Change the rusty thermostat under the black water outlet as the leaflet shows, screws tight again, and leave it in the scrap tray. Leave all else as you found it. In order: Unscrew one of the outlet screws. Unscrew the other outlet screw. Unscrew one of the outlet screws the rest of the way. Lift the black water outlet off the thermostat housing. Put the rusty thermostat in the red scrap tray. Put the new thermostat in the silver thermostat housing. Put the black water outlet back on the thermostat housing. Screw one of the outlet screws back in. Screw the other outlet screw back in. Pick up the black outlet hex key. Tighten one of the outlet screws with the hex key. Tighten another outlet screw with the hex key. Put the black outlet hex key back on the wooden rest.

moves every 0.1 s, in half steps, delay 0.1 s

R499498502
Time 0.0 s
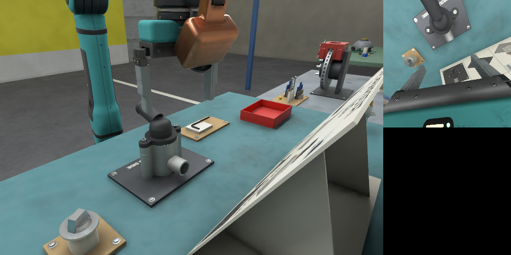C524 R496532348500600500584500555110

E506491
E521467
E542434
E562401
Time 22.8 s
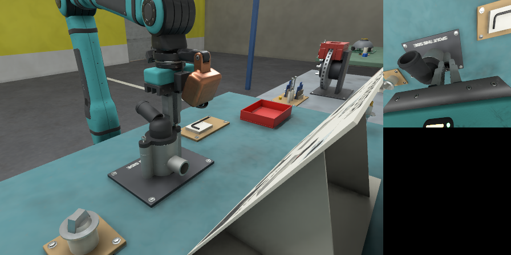C524 R490555379500600500565500576014

R523498475
R514498483
R506498489
R502498496
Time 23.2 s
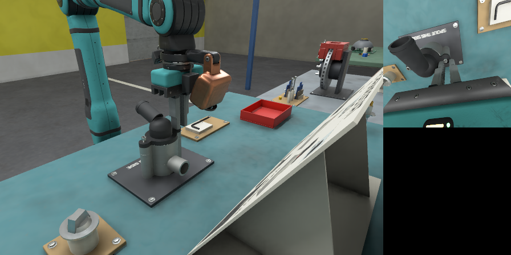C524 R494555375499600500565501576012

hold
hold
hold
R498486501
R498470501
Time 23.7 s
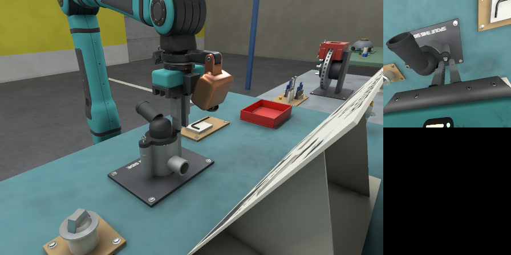C524 R495555374500600500565500576012

R498438501
R497414503499500498510
R477402507490500488500
R451408513479500476517
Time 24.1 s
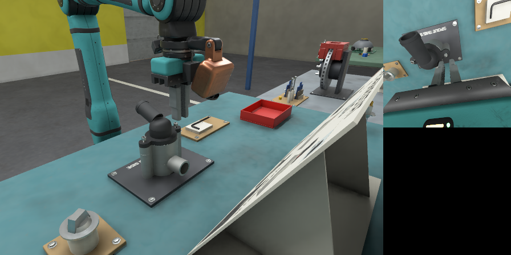C524 R495547374500600500565500576022

R419434519467500462500
R402460524461500454510
R403480522461500454500
R416488519463500460503
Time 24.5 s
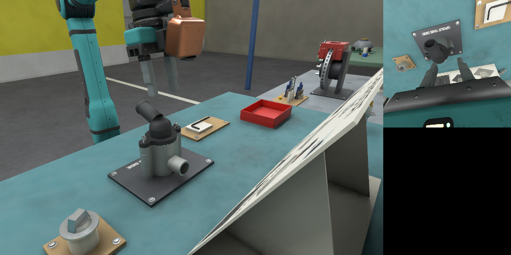C524 R484535376518597485565500576049

R438492514471502469500
R455496509480502480500
R474498506488500489500
hold
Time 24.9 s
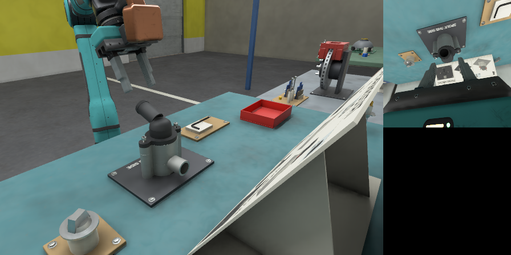C524 R473534379536588469565500576052

hold
hold
hold
hold
R503508497
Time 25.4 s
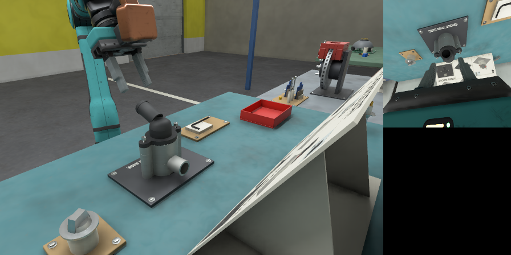C524 R471534379538587467565501576052

R509520492
R518540484
R526556478
R527562477
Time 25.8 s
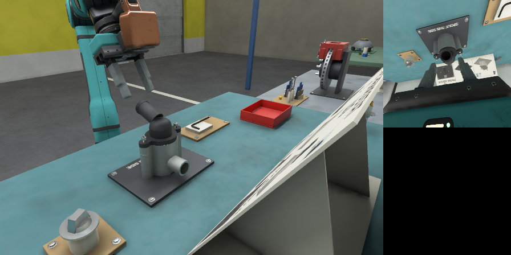C524 R472537378538587467565501576052

R526560478
R520546483
R514532488
R508516494
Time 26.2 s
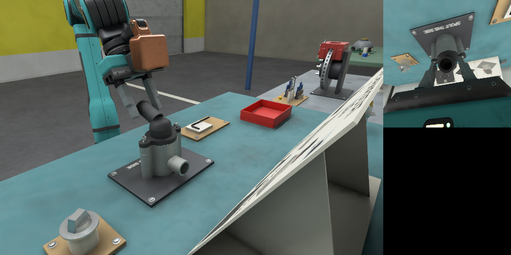C524 R477547374538587467565500576052

hold
hold
R498498501500500500460
R498498501500502500460
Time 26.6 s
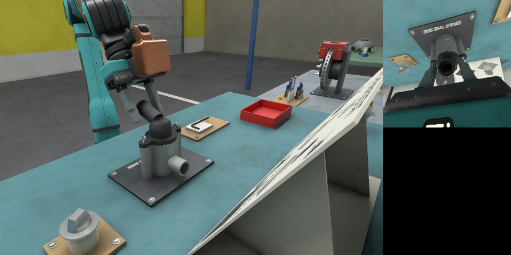C524 R478549373538587467565500576052

R498498501500502500460
R498498501500500500490
R498498501500500500490
R498494501500500500490
R498490501
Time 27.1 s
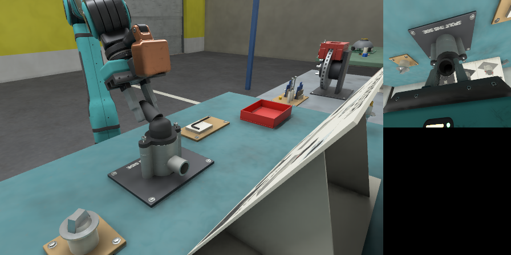C524 R478549373538587467565500576031

R500488503
R500488503
hold
R498494501
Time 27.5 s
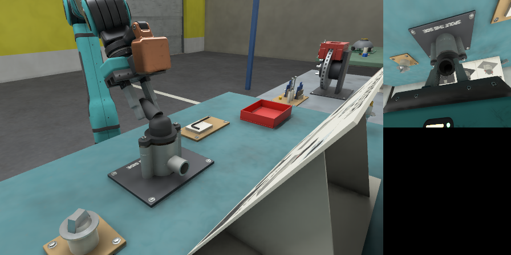C524 R478548373537587467565500576031

hold
R498494501499500498500
hold
hold
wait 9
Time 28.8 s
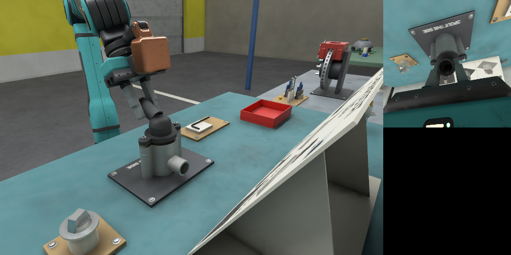C524 R478547373537587468566500576031

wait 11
R498498501
R498502501
R498506501
R498508501
hold
hold
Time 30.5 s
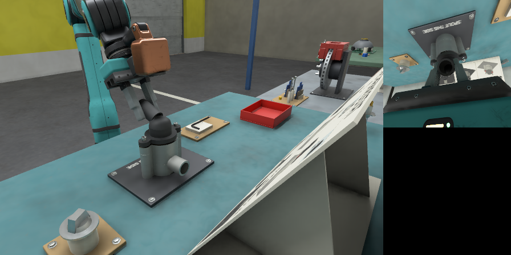C524 R478548373538587467565500576031

hold
hold
R500498503500500500521
hold
hold
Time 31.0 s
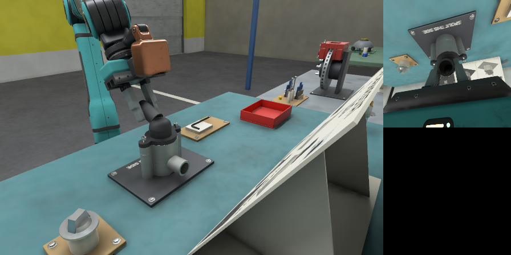C524 R478549373538587467565500576032

hold
R498492501
R498480501
R499456498501500502497
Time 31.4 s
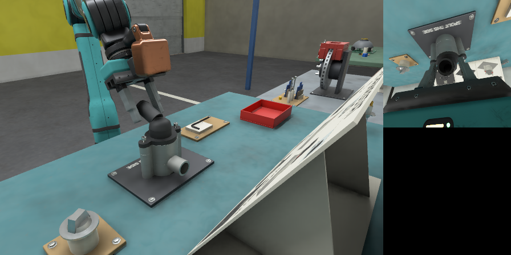C524 R478548373538587467565500576052

R499426496503500503500
R501422480512500514474
R505442454527500532500
R509472428542500548484
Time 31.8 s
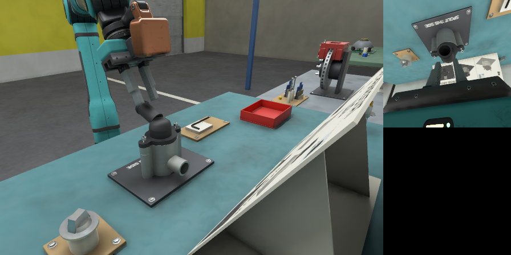C524 R478538372534589470565500576023

R509498413550500558500
R507522420547500555500
R505550445533500538500
R501574473518500521500
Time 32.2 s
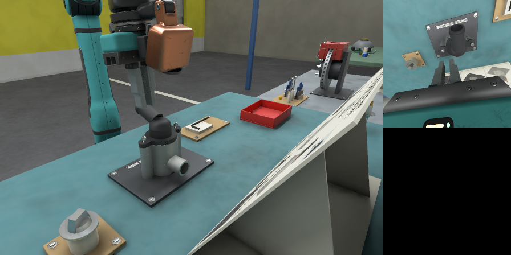C524 R480538359506600495565500576013

R499582493
R497578500
R500562500
R500540500
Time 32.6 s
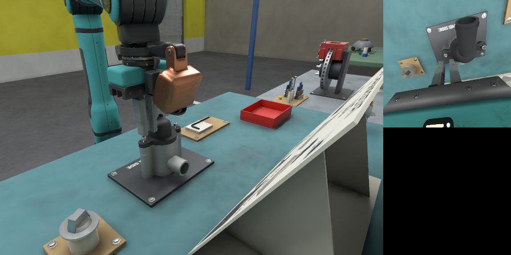C524 R480551357500600500565500576013

hold
R498506501
hold
hold
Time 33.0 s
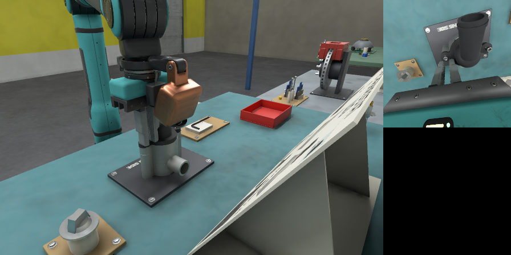C524 R480555356500600500565500576013

hold
R498498504
R494498505
R487498506
R478498505
R471498512
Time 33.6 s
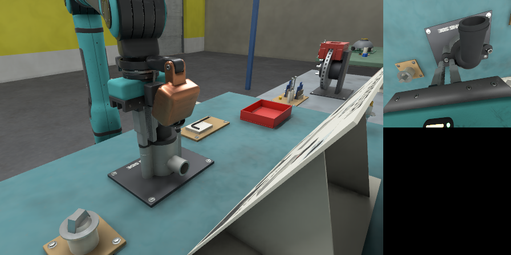C524 R478555357500600500565500576013

R469498522
R474498525
R487498525
R505498515
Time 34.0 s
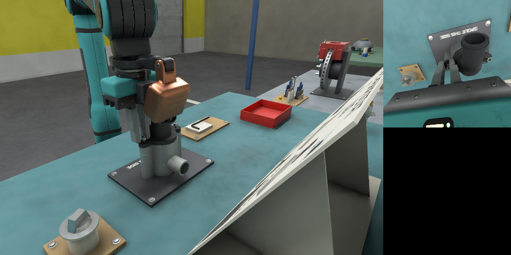C524 R475555360501600500565499576013

R523498502
R531498487
R530498477
R517498477
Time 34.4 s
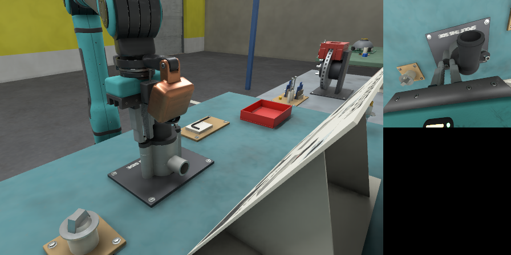C524 R477555360500600500565500576014

R503498482500500500500
R483498496
R471498509
R467498523
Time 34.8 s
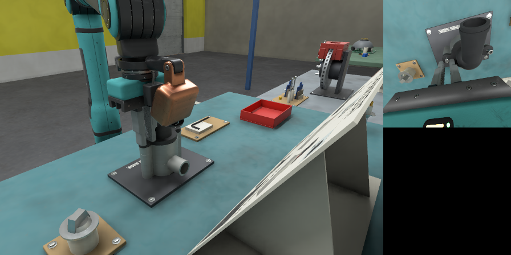C524 R478555357500600500565500576014

R473498526
R488498523
R506498516
R523498502
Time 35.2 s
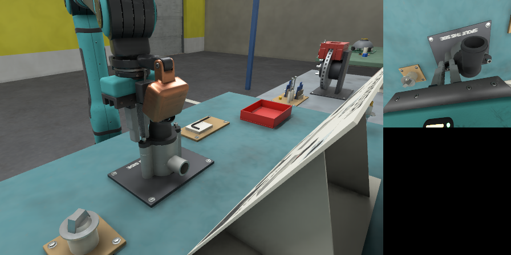C524 R474555361500600500565500576013

R531498487
R529498478
R522498476
R511498482
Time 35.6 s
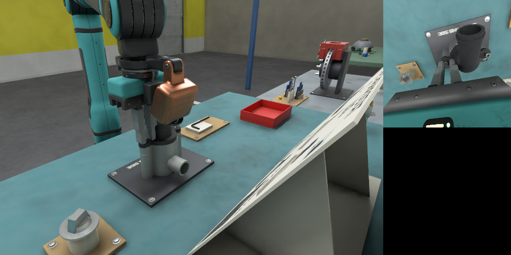C524 R478555358499600500565501576013

R506496489
hold
hold
hold
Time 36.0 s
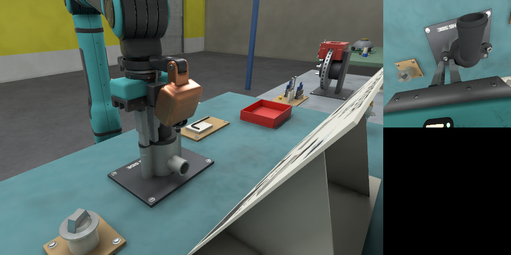C524 R480555357500600500565500576013

R498486501
R498470501
R500438503
R500414506499500498510
R491402523491500489500
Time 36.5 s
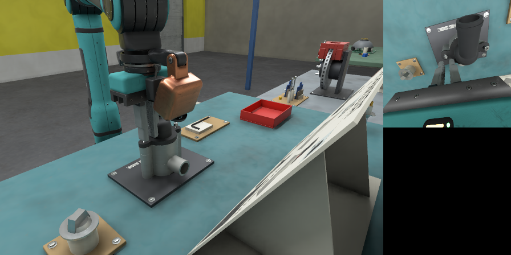C524 R480551357500600500565500576013

R482410547480500477520
R471434573469500464500
R465460591462500456510
R465480591461500455500
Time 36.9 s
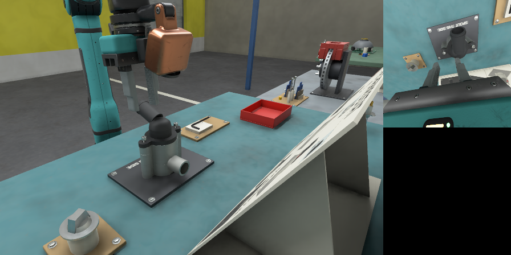C524 R478537362510599491565500576038

R470488581465500459504
R477492562473500468500
R483494544480500477500
R488496526488500486500
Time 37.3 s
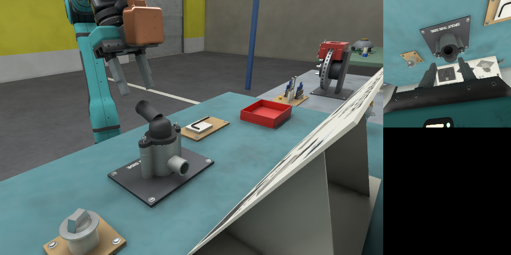C524 R473534376533590472565500576052

hold
hold
hold
hold
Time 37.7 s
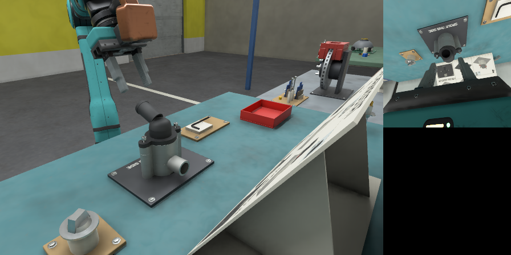C524 R471534379538587467565500576052

hold
R503508497
R509520492
R518542484
R524556479
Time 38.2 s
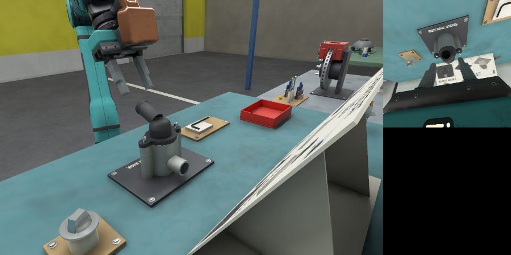C524 R472535379538587467565500576052

R527562476
R527560479
R520546483
R514532488
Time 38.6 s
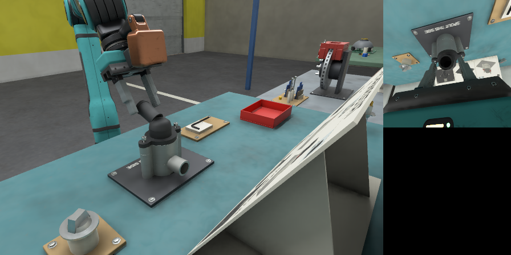C524 R477546375538587467565500576052

R506516495
hold
hold
R500498503500500500460
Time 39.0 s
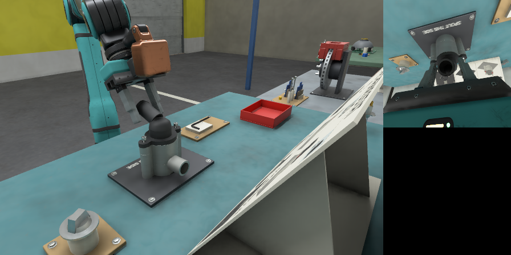C524 R478549373538587467565500576052

R500498503500500500460
R500498500500500500460
R500498500500500500490
R500498500500500500490
R498494501500500500490
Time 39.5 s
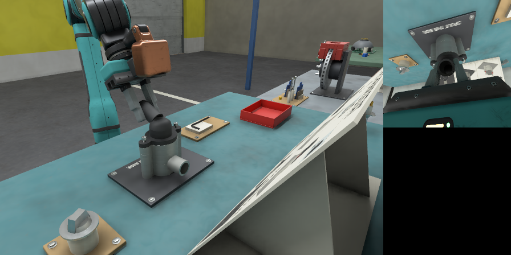C524 R478549373538587467565500576031

R498492501
R498488501
R500488503
R500490503
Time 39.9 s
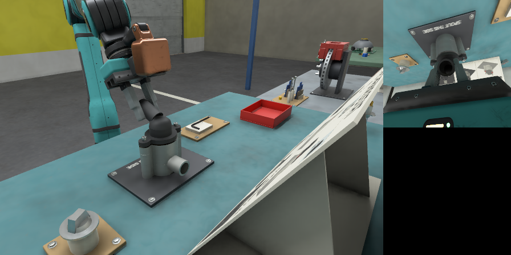C524 R478548373537587468565500576031

hold
R498494501
hold
hold
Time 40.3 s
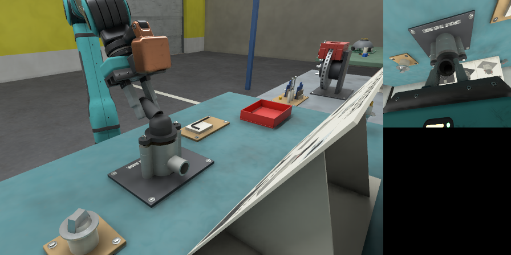C524 R478547373537587468565500576031

hold
R498488501
R498474501
R497448503
R491428508
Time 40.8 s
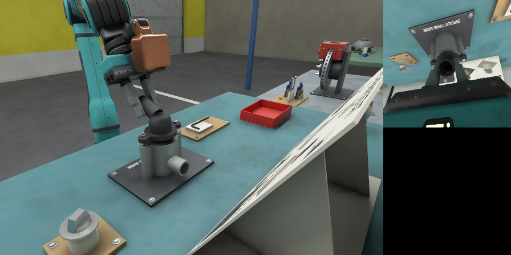C524 R478546373537587468565500576031

R461430525
R429448546
R402472564
R391494570
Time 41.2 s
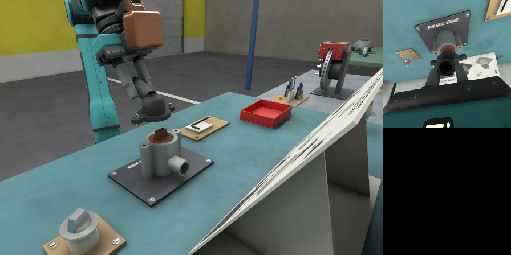C524 R475537375538587468565500576031

R393524568
R402552561
R428586546
R455610528
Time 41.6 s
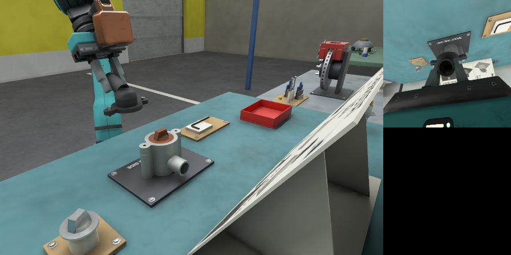C524 R456538387538586467565500576031

R478622514
R488618505
R494602502
R496582501
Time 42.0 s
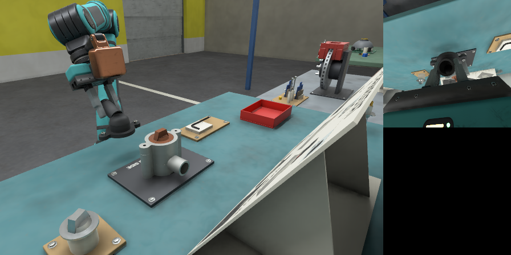C524 R450556391538587467565500576031

R498558501
R498540501
R500524500
R500518500
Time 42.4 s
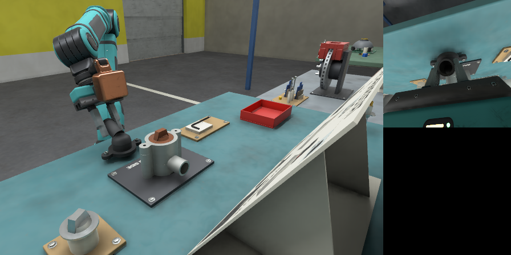C524 R450568391538587467565500576031

hold
hold
hold
hold
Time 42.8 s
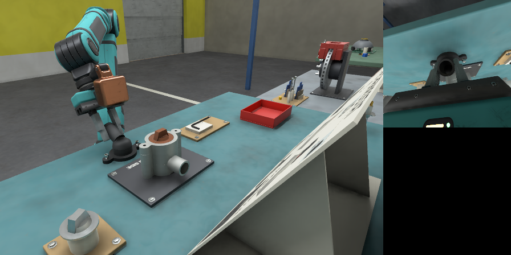C524 R450570391538587467565500576031

hold
hold
R499500498
hold
hold
R499500498
hold
hold
R500500500500500500521
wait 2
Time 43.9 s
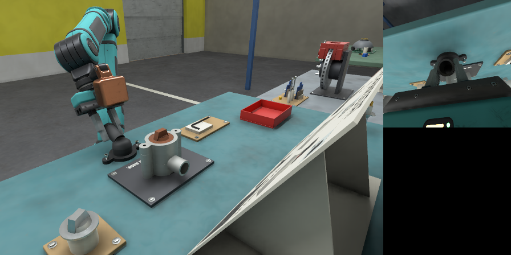C524 R450570391538587467565500576031

hold
R496494501
R491482505
R482460513
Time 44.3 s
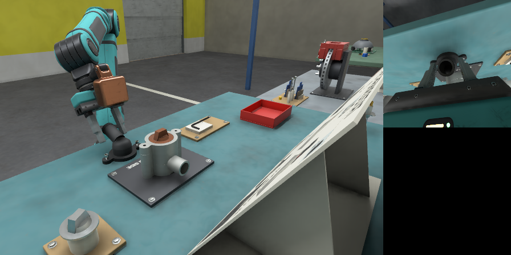C524 R450570391538587467565500576052

R473432523
R479416521501510502500
R499412508505528503500
R520416493510542505500
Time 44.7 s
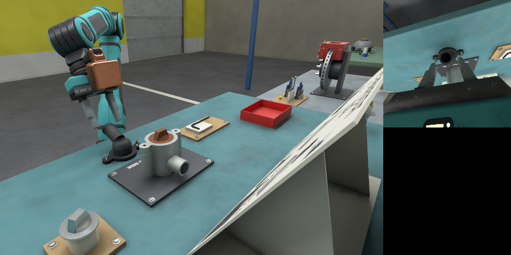C524 R447560394536587466567500574052

R534428481510550504500
R544442473509554505500
R553452468505556504500
R559462465502560504500
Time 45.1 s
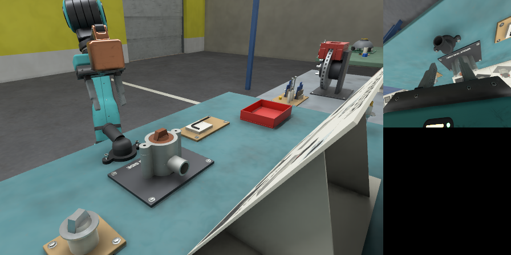C524 R452548391523590463585499552052

R567470462503566504500
R574478459502574501497
R581486456500580500500
R584494454496586499492
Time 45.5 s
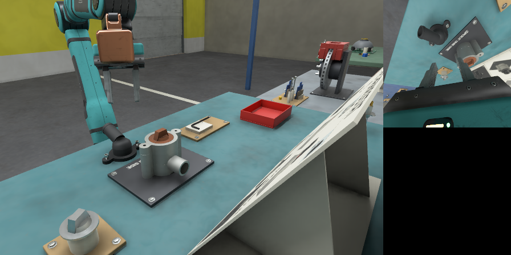C524 R463544385506591459599500516049

R590498451494590501500
R591500453494592500490
R587502457494588501500
R577504464494578502497
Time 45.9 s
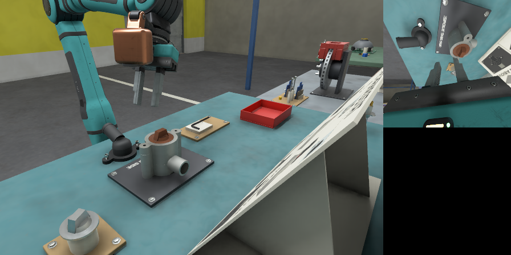C524 R477543377485590459594501467031

R560502472494562502500
R542500481497542502500
R522498490498524501500
hold
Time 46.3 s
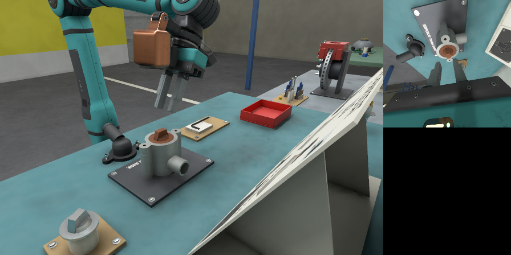C524 R487544372471588464578500437028

hold
hold
hold
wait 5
R496506498
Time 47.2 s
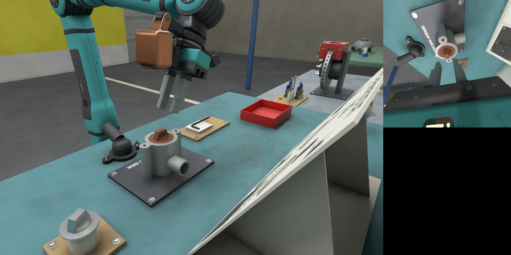C524 R488544372469588465576500435028

R493516495
R488530489
R484540485500502500500
R483540483
